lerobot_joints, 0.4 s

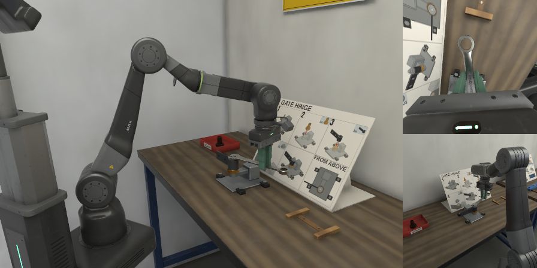R joints 49 33 71 0 76 -122, 361 -446 111, 0 0 -100, -96 29 0, 19. Torso joints 355. Base. Camera -560 -762 507, 82 49 -29, 50 -87 -5
{"j1.pos": 48.9, "j2.pos": 33.4, "j3.pos": 70.7, "j4.pos": -0.2, "j5.pos": 75.7, "j6.pos": -122.2, "grip.pos": 17, "t1.pos": 354.9, "forward.pos": 0.0, "left.pos": 0.0, "turn_left.pos": 0.0}

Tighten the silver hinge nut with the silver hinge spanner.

{"j1.pos": 50.5, "j2.pos": 30.2, "j3.pos": 75.6, "j4.pos": 0.1, "j5.pos": 74.5, "j6.pos": -110.8, "grip.pos": 1, "t1.pos": 354.8, "forward.pos": -0.2, "left.pos": 0.0, "turn_left.pos": 0.0}
